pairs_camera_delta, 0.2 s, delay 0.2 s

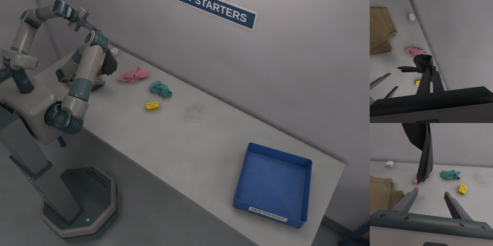R -559 -288 1908, 54 -5 84, 71 56 -42, 87. L -531 -560 1780, 50 19 84, 63 -75 -20, 8. Base. Camera 1565, 2 -63 -78

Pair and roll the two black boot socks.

R: position x=-14 y=-43 z=+27 rotation rx=+6.8 ry=+2.1 rz=-8.0 grip=+3 | L: position x=+1 y=+0 z=+0 grip=-1 | base forward=+0 left=+0 turn_left=+0.0
